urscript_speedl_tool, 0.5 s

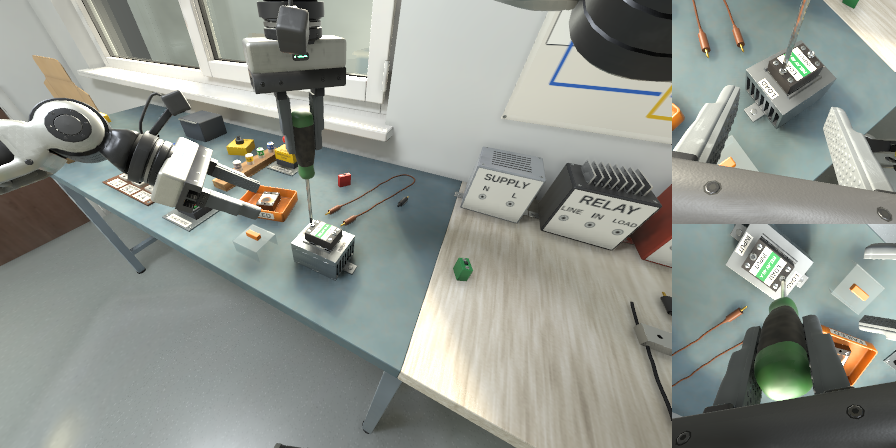R -47 148 344, 0 100 0, -93 0 -36, 29. L -138 233 324, 79 59 20, 24 0 -97, 64. Base. Head 6 42. Camera 397, 0 67 74, 100 0 0

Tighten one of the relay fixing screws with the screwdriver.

speedl(in_tool([0.001, -0.004, 0.000, 0.00, 0.00, -2.19]), a=5) # right
rq_move(211) # right
speedl(in_tool([0.000, 0.000, 0.000, 0.00, 0.00, 0.00]), a=5) # left
rq_move(106) # left
set_base([0.000, 0.000, 0.000])
set_head([0.00, 0.00])
